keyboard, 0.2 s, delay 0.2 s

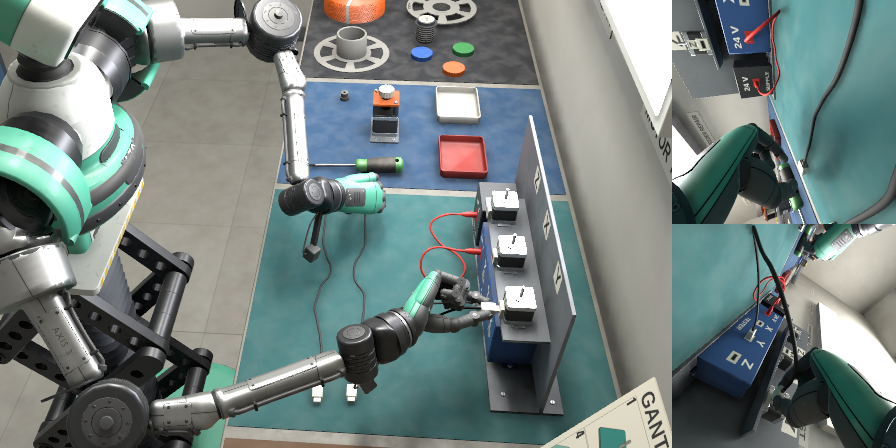R 216 835 705, 99 12 1, -1 -5 100, 1, tips 16 37 123, 16 61 125, 7 45 63, -10 43 56, -22 42 51. L 53 942 1078, 7 59 81, -100 1 8, 14, tips 15 -26 124, 15 -67 125, 7 -44 75, -10 -40 66, -21 -39 60. Base. Camera 1840, 0 68 73, 100 0 0

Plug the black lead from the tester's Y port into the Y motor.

R> d2 f1 s1 l1 x1
